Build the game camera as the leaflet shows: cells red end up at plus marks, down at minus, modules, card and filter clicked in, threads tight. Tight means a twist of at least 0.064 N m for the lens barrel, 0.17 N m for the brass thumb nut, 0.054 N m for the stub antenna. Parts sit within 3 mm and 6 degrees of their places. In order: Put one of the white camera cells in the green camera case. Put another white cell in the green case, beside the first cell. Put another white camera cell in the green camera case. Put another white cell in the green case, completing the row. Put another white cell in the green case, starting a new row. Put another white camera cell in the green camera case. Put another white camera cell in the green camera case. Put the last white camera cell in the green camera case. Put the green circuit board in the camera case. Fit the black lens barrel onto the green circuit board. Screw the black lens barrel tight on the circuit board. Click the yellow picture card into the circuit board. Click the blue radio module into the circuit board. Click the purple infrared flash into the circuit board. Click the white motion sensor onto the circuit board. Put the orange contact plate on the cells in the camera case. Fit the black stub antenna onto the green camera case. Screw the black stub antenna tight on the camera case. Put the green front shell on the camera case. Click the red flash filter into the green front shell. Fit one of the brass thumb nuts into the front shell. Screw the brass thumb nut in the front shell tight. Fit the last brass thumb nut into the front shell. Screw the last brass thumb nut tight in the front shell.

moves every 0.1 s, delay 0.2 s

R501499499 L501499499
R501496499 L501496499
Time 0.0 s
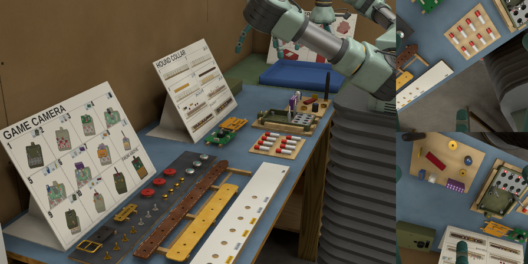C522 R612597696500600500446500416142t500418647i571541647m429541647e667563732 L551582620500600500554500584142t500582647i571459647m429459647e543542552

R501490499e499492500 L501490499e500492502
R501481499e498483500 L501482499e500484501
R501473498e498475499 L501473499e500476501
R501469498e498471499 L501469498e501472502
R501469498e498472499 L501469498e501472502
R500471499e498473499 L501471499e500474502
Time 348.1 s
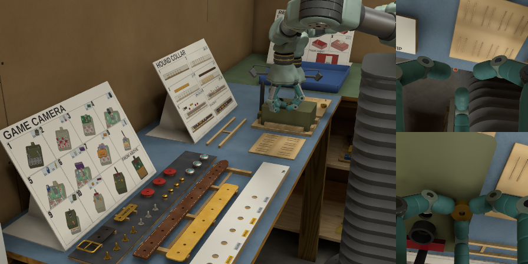C522 R579640650500600500434500425019t500482632i515509632m485508632e611579713 L563624598501600501467500594029t500523633i520489633m481489633e572537534

R501499500500466500500
R501499500500448500500t500499500
R501498500500436500500i501500500m500501500
R502497501500432500500
R502497501500431500500
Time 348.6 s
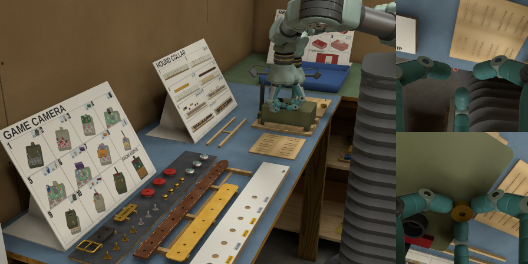C522 R580641650500600500465501406024t500479632i517510632m482509632e610576713 L563624598501600501467500594029t500523633i520489633m481489633e572537534

R501498501500431500500m499501500
R501499500500431500500
R501499500500431500500
R502499501500431500500
R502499501500431500500t500499500
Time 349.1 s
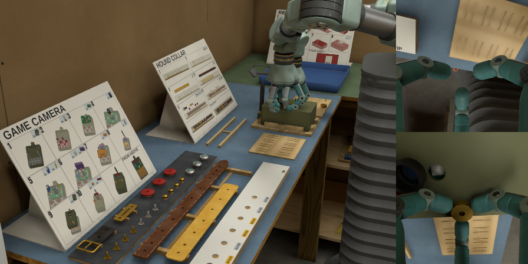C522 R580640650500600501563501423025t500479632i518510632m482510632e609566712 L563624598501600501467500594029t500523633i520489633m481489633e572537534

R501498501500430500500
R501498500500430500500t500499501
R501498500500431500500
R502499500500431500500i501501500
R502499501500431500500
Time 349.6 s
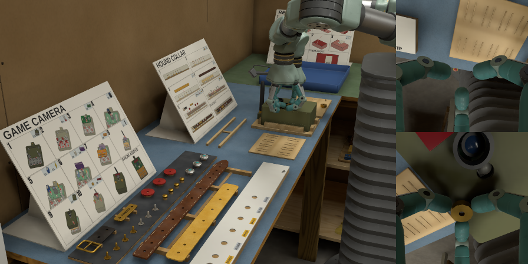C522 R580640650500600501598500518026t500479632i518510632m482511632e608559710 L563624598501600501467500594029t500523633i520489633m481489633e572537534

R502499501500431500500
R502499501500431500500
R501498500500431500500
R501498501500430500500
R501498501500430500500
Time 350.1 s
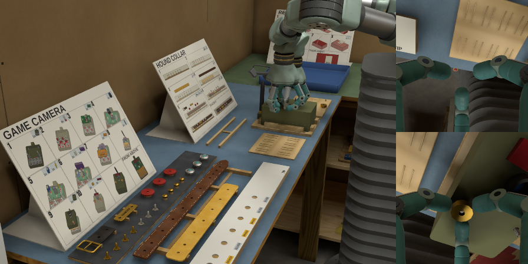C522 R580640650499600500543500590027t500478633i519511632m482511632e608553708 L563624598501600501467500594029t500523633i520489633m481489633e572537534

R501499501500431500500
R502499500500431500500
R502499500500431500500
R502499501500431500500
R501499501501431500500
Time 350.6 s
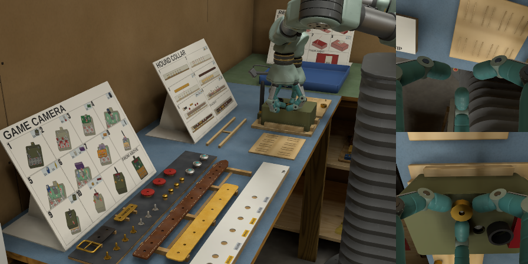C522 R580640650500600500442500582027t500478633i519511632m482511632e607548706 L563624598501600501467500594029t500523633i520489633m481489633e572537534

R501498501501430500500
R501498500500430500500
R502499500500434500500t500505500i497498500m503498500
R501499500500450500500i496497500m504498500
R501499501500469500500t500505500
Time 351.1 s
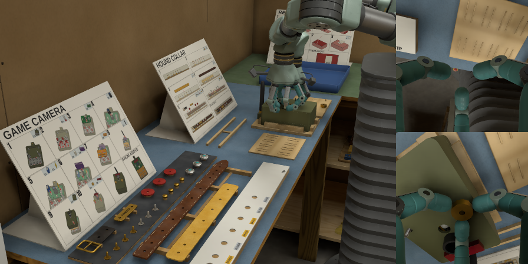C522 R580640650500600500402500479027t500478633i519511632m482511632e607544703 L563624598501600501467500594029t500523633i520489633m481489633e572537534

R501499501500486500500t500499499i496498500m502499500
Rt500502498i497498498m504498498
R501499501t500506495i492496494m508495494
Rt500508495i491495493m510495493
R502499501500500500500t500506497i493496495m507496495
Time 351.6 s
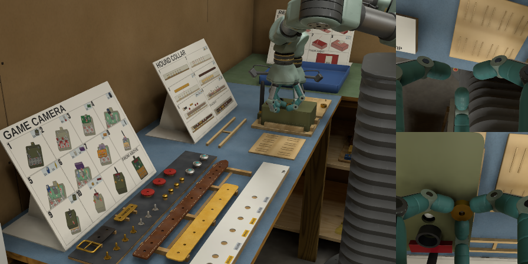C522 R580640650500600500423500436021t500481633i516509633m484509633e607543703 L563624598501600501467500594029t500523633i520489633m481489633e572537534

R502498501500503500500
R501498501500518500500
R501499501500535500500i492496495
R501500501500548500500m507495495
R502500501500553501500
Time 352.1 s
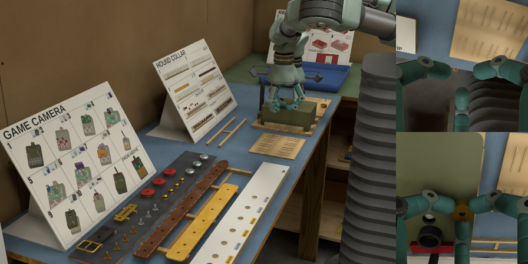C522 R580640650500600500420500441019t500483632i516508632m485509632e607543703 L563624598501600501467500594029t500523633i520489633m481489633e572537534

R502500501500554501500
R502501501499554500500t500506497i490495494m508494495
R501500501499554500500t500507496i489495493m509493494
R501500501499553500500
R502500501500553500500
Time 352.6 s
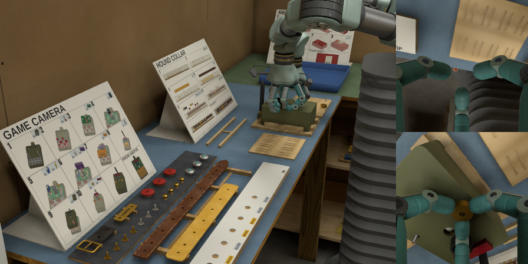C522 R580640650500600500401499514019t500483632i516508632m485509631e607546704 L563624598501600501467500594029t500523633i520489633m481489633e572537534

R502500501500554500500
R502500501500554500500
R502500501500554501500
R502499501500553501500
R502499501500553500500
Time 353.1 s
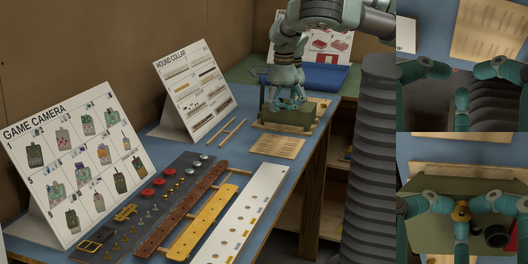C522 R580641650500600500442500582019t500483632i515508631m485508631e607549706 L563624598501600501467500594029t500523633i520489633m481489633e572537534

R502500501500554500500
R502500501500554500500
R502500501500554501500
R502499500500554501500
R502499500500554501500
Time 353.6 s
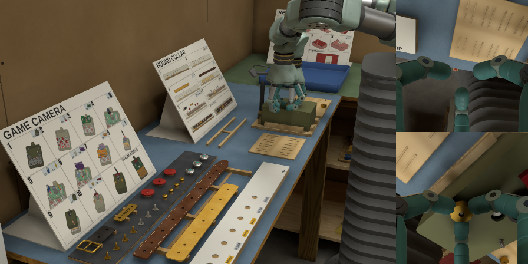C522 R580641650500600501520499598018t500483632i515508631m485508631e608553708 L563624598501600501467500594029t500523633i520489633m481489633e572537534

R502500500500553500500
R502500500499553500500
R502500500499553500500
R502500500500554500500
R502499500500554500500
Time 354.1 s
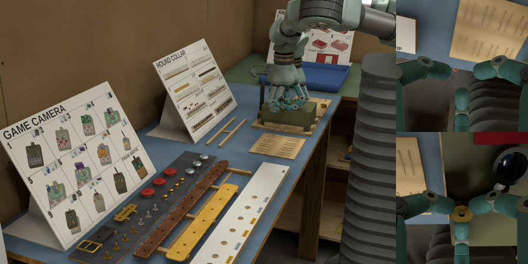C522 R580641650500600501585500552018t500483632i515508631m485508631e608557709 L563624598501600501467500594029t500523633i520489633m481489633e572537534

R501499500500554500500
R501500500500553501500
R501500501500553500500
R501500500500553500500
R501499500500554500500
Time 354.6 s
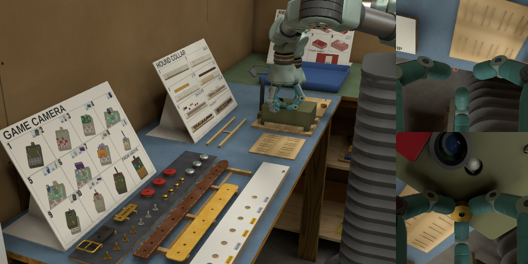C522 R580641650500600500596500473018t500483631i515508631m485508631e609563711 L563624598501600501467500594029t500523633i520489633m481489633e572537534

R501499500500554500500
R501500501500554500500
R501500501500554500500
R501500501500554500500
R501499501500553500500
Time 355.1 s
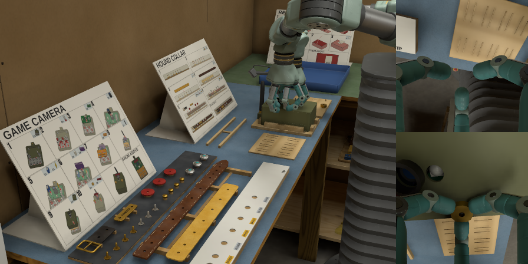C522 R580641650500600500546500411018t500483631i515508631m485508631e609570712 L563624598501600501467500594029t500523633i520489633m481489633e572537534

R501500501500553500500
R501500501500554500500
R501500501500554500500
R501499501500544500500
R501499501500526500500
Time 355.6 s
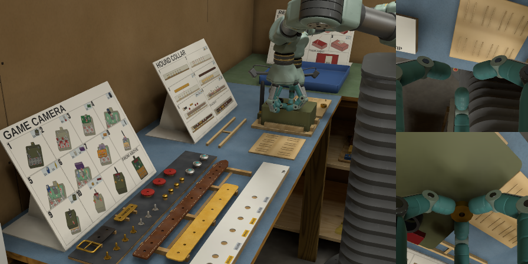C522 R580641650500600500466500406018t500483631i515508631m485508631e610577713 L563624598501600501467500594029t500523633i520489633m481489633e572537534

Rt500506497m510493493
hold
hold
Rt500505498i492497495m508495495
R501499501500498501500t500502499i497499498m503498498
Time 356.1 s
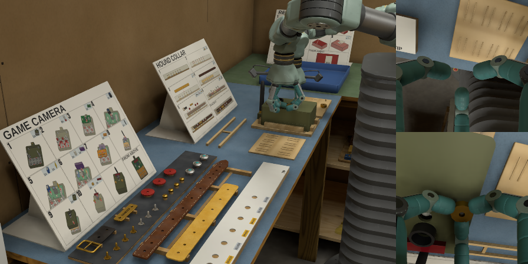C522 R580641650500600500433500426018t500483632i515508631m485508631e611580713 L563624598501600501467500594029t500523633i520489633m481489633e572537534

R501499501500493501500t500499500i501500500m499500500
R501499501500485500500t500498500i502501500m498501500
R502499501500466500500t500498500
R502498500500448500500
R502497500500435500500
R502497500500431500500
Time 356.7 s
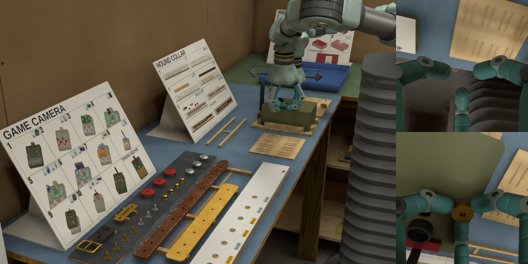C522 R580641650500600500447500415023t500481632i517510632m483509632e611579713 L563624598501600500467500594029t500523633i520489633m481489633e572537534

R502498500500430500500
R502498500500430500500
R501498500500430500500
R501499501500430500500
R501499501500430500500
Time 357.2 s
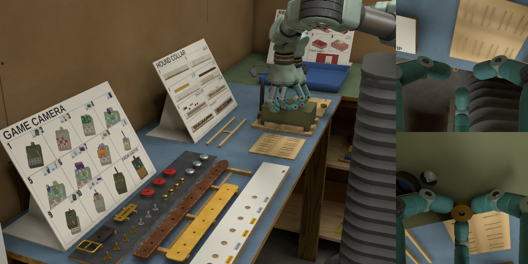C522 R580641650500600500535500406024t500480632i518510632m483509632e609569712 L563624598501600501467500594029t500523633i520489633m481489633e572537534

R501499501500430500500
R502498500500430500500
R502498501500430500500
R502498501500430500500
R502499501500430500500
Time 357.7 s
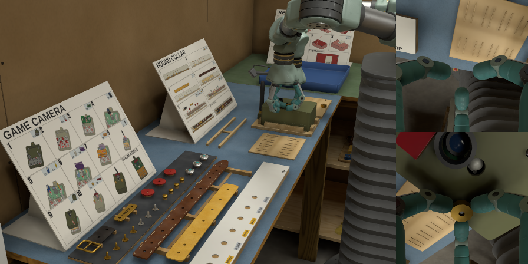C522 R580641650500600500600500497024t500480632i518510632m483509632e608561711 L563624598501600501467500594029t500523633i520489633m481489633e572537534

R501499500500430500500
R501499500500430500500
R501498500500430500500
R501498501500430500500
R502499501500430500500
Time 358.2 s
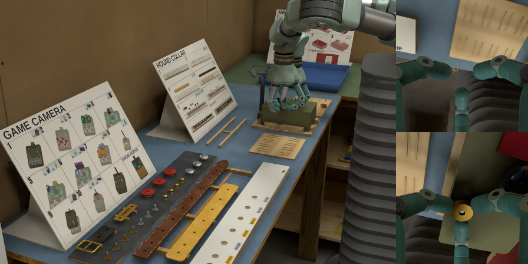C522 R580641650500600500551500586024t500480632i518510632m483509632e608554708 L563624598501600501467500594029t500523633i520489633m481489633e572537534

R502499501500430500500
R502499501500430500500
R501498501500431500500
R501499501500430500500t500499500m499501500
R501499500500433500500t500504501i501501501m503499501
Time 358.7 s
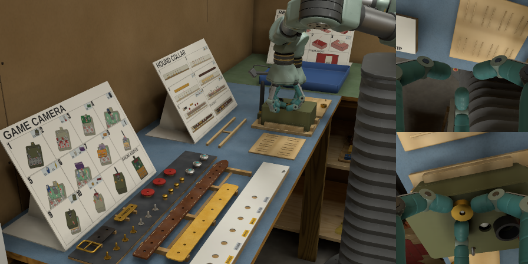C522 R580640650500600501458499591024t500480632i518510632m483509632e607549706 L563624598501600501467500594029t500523633i520489633m481489633e572537534

R502499500500449500500t500505501
R502498500500469500500
R501498500500486500500t500501499i497498499m503498498
Rt500505495i490494494m510495493
Rt500507494i489493493m512494491
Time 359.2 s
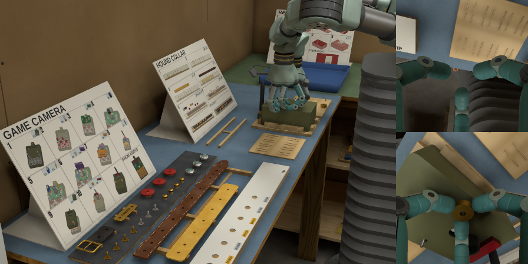C522 R580640650500600500401500517022t500483633i518511632m483509633e607546704 L563624598501600501467500594029t500523633i520489633m481489633e572537534

Rt500506495i492495495m510496493
Rt500507495i491495494m511495492
R502498501500503500500t500509494i489494493m513494491
R502499501500518500500
R502499501500535500500
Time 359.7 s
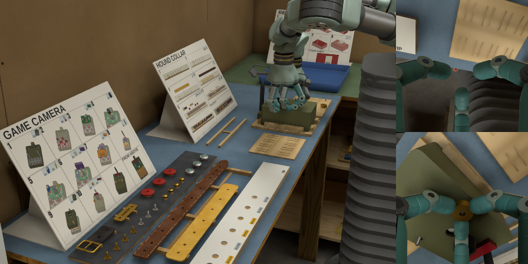C522 R580641650500600500401500512019t500483632i516509631m484508632e607546704 L563624598501600500467500594029t500523633i520489633m481489633e572537534

R501499500500548501500t500508495m512493491
R501500500500553501500
R501501500499554500500t500509494i488494492m513492490
R501501501499554500500t500510493i486493491m515491489
R501501501500554500500t500512492i484493489m516490487
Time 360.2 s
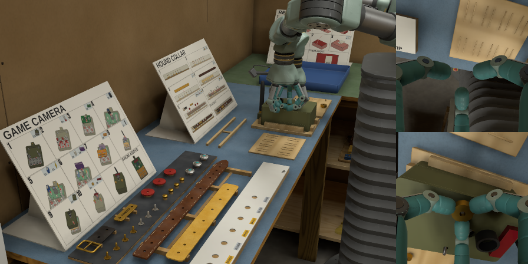C522 R580641650499600501424499565019t500483632i516509631m485509631e607548705 L563624598501600501467500594029t500523633i520489633m481489633e572537534

R501500501500554500500i483492489m517489487
R501500501500553500500
R501500501500553500500
R502500501500554500500
R502500501500554500500
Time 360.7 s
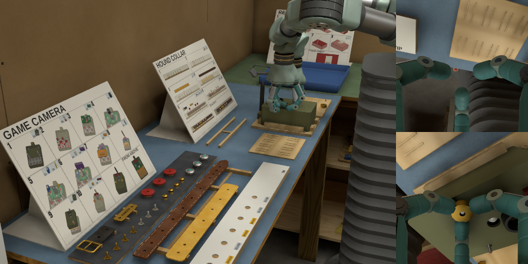C522 R580641650500600500496500600019t500483632i516509631m485509631e608551707 L563624598501600501467500594029t500523633i520489633m481489633e572537534

R502501501500549500500
R502500501500539500500
R502500501500530500500
R502500501500525500500
R502500501500524500500
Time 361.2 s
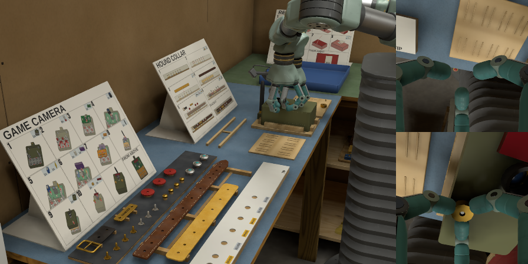C522 R580641650500600500563500578019t500483632i516509631m485509631e608555709 L563624598501600501467500594029t500523633i520489633m481489633e572537534

R502500501500524500500
R502500501500524500500
R502500501500524500500
R502500501500525500500
R502500501500525500500
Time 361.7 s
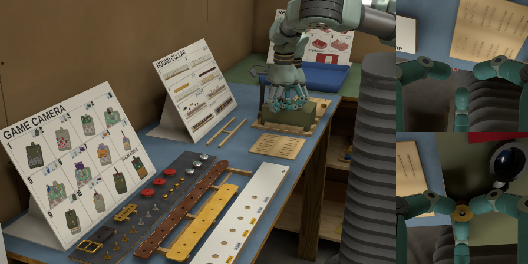C522 R580641650500600500587500550019t500483632i516509631m485509631e608558710 L563624598501600501467500594029t500523633i520489633m481489633e572537534

R502500501500524500500i483493489m517489486
R502500501500524500500
R502500501500524500500
R502500501500524500500
R502499501500524500500
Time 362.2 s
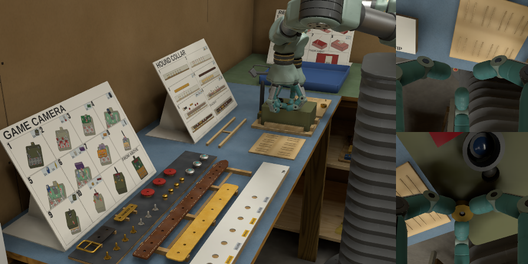C522 R580641650500600500598500518019t500483632i516509631m485509631e608560710 L563624598501600501467500594029t500523633i520489633m481489633e572537534

R502500501500524500500
R502500501500524500500
R502500501500524500500t500511493i485495491m515489488
R502500501500524501500t500512492i484494490m517489486
R502500501500524501500
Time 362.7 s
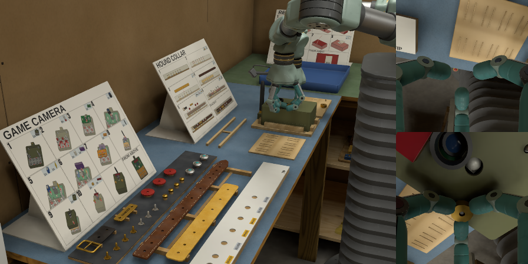C522 R580641650500600501597500477019t500484632i516509631m484508631e608563711 L563624598501600501467500594029t500523633i520489633m481489633e572537534

R502499500500524500500
R501500500500524500500t500513491i485493490m518490486
R501500500500524500500
R502499501500524501500t500511492i486494491m516491487
R502500501500524501500t500512491i484493490m518490486
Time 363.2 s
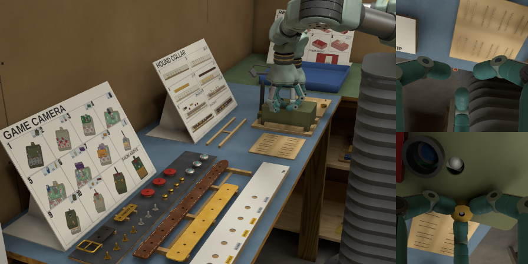C522 R580641650500600500582500443019t500484632i515509631m484508631e609566712 L563624598501600501467500594029t500523633i520489633m481489633e572537534

R502499501500524500500
R501500500500524500500i485493490
R501500501500524500500
R502500501500524501500
R502500501500525501500
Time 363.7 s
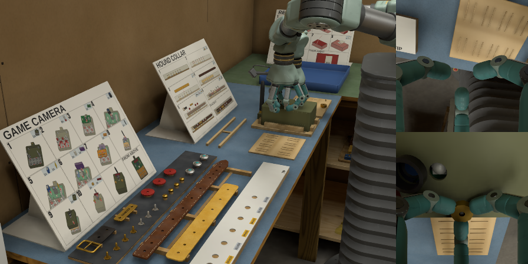C522 R580641650500600500556500417019t500484632i516509631m484508631e609569712 L563624598501600501467500594029t500523633i520489633m481489633e572537534

R502499501500525500500
R502500500500525500500
R502500501500524500500
R502500501501524501500i484495490m517487485
R502499501501521500500
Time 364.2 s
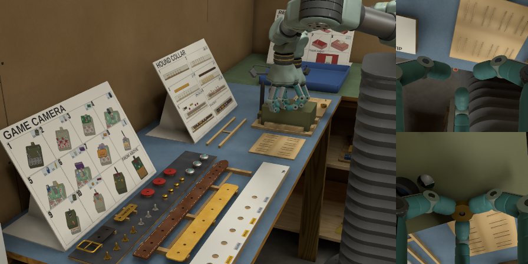C522 R580641650500600500522500402019t500484631i517507631m485509631e610572713 L563624598501600501467500594029t500523633i520489633m481489633e572537534

R502499500500516500500
R502500500500511500500i483497491
R503500501500509501500
R503500500500509501500
R503499500500508500500m515485485
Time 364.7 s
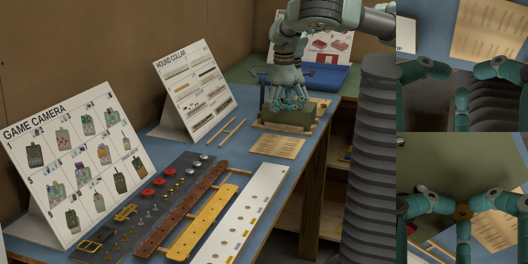C522 R579641650500600500496500400019t500484631i517507631m487510631e610574713 L563624598501600501467500594029t500523633i520489633m481489633e572537534

R503499500500508500500
R503500500501508500500i482498491m515484485
R503500500501508500500
R503500500500508500500
R502499500500499500500
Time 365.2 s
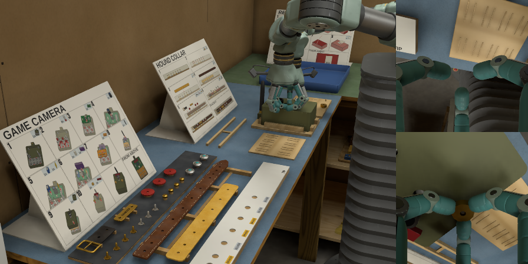C522 R579641650500600500483500401018t500484631i517507631m487510631e610576713 L563624598501600500467500594029t500523633i520489633m481489633e572537534

hold
hold
Rm514484485
hold
hold
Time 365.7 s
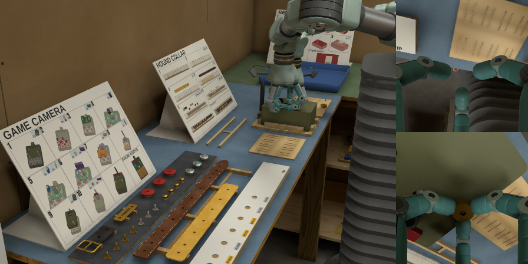C522 R579641650500600500483500401018t500484631i516510631m487509631e610576713 L563624598501600501467500594029t500523633i520489633m481489633e572537534

R502498501500503500500
R502498501500506500500
R502498501500506500500
hold
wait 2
Rt500508496i490497495m509490492
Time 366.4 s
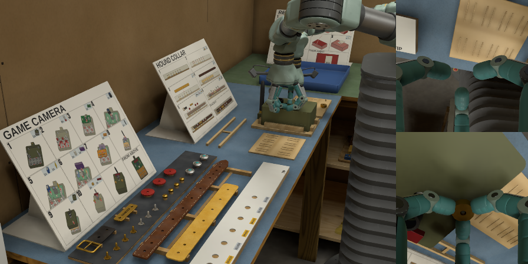C522 R579641650500600500478500403018t500484631i516510632m487509631e610576713 L563624598501600501467500594029t500523633i520489633m481489633e572537534

Rt500501499i498499499m502498499
Rt500499500i501500500m499500500
Rt500497500i502501500m498501500
R502499500
hold
R502495500
R502485501500498500500i499500500
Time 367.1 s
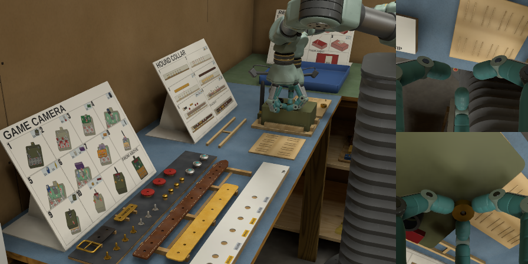C522 R579641650500600500477500403023t500481631i518511632m485510631e610576713 L563624598501600501467500594029t500523633i520489633m481489633e572537534

R505476504500494500500t500498500i501501500m498501500
R512475513500488501500m497502500
R521481524500479501500t500497500
R531493536500468500500t500498501i501500500m497501501
R537502544500458500500t500498501
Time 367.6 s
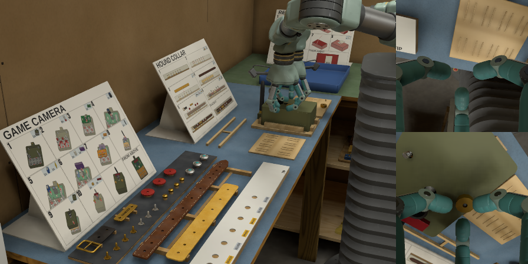C522 R582634652500600500486500401026t500479631i519511632m483511631e611572715 L563624598501600501467500594029t500523633i520489633m481489633e572537534

R539508546500452499500m498500501
R538510544500449500500
R536512541500448500500i501500500
R535512540500448500500
R534511539500448500500
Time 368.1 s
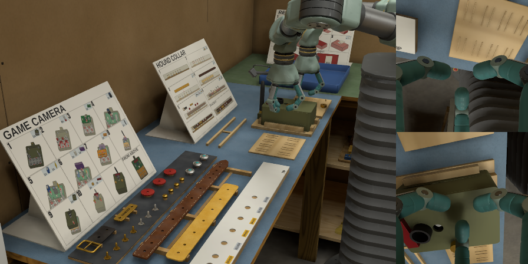C522 R597636671499600500551500414030t500477632i519511632m480512632e624566733 L563624598501600500467500594029t500523633i520489633m481489633e572537534

R535512540500448500500
R536513542501448500500
R537516543501449500500e544489527
R536520541501453500500e544495524
R533524536500460499500e539500519
